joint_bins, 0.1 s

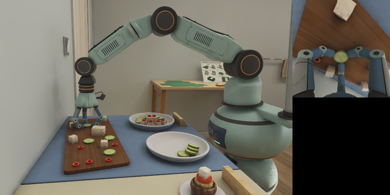R joints 5 54 67 1 52 -112, 622 -58 10, 1 0 -100, -28 96 0, 33, tips 0 -25 132, 21 12 131, -21 12 132. Torso joints 291. Base. Camera 525 780 309, -17 -96 -20, -98 17 3

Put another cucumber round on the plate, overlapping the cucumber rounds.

128 127 128 128 129 128 32 128 128 128 128 128 128 128 128 128 128 128 128 128
